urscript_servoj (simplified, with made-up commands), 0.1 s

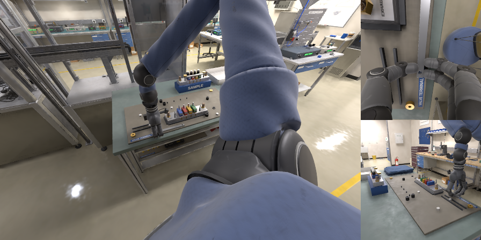R joints -43 136 25 135 -49 5 11, 536 -330 15, -1 0 -100, -89 46 1, 9, tips 0 -16 158, 15 15 158, -15 15 161. Torso joints 596. Base. Head -48 44. Camera 110 -67 586, 48 -53 -70, -74 -67 0
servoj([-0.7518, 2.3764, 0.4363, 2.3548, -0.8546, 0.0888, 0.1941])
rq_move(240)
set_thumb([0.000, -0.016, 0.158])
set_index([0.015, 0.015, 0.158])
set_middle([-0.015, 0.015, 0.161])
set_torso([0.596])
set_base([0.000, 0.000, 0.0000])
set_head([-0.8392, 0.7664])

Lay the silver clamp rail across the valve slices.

servoj([-0.7882, 2.3679, 0.4920, 2.3482, -0.8809, 0.0828, 0.2008])
rq_move(255)
set_thumb([0.000, 0.000, 0.148])
set_index([0.015, 0.005, 0.152])
set_middle([-0.015, -0.002, 0.151])
set_base([0.000, 0.000, 0.0004])
set_head([-0.8380, 0.7665])
